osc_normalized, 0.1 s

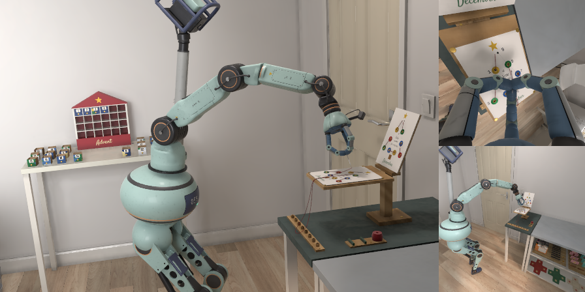R 706 -181 1048, 35 -39 -85, -35 -90 27, 0, tips 0 -6 132, 7 2 132, -7 3 132. Base. Camera 901 -1901 1517, -34 91 -24, 94 34 -7

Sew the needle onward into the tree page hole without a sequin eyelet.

[0.058, 0.061, -0.022, 0.000, 0.000, 0.000, 1.00, 0.000, 0.000, 0.000, 0.000, 0.000, 0.000, 0.000, 0.000, 0.000, 0.000, 0.000, 0.000]
